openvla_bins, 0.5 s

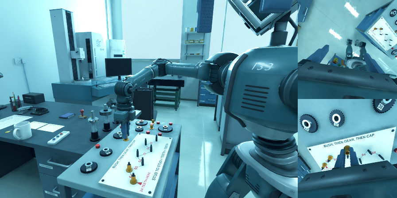R -104 160 723, 0 97 26, 30 -24 92, 15. L 92 -97 184, 0 97 26, -15 -25 96, 110. Base. Camera 445, 0 -97 -26

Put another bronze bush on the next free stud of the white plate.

181 147 71 128 128 128 0 128 128 128 128 128 128 255 128 128 128
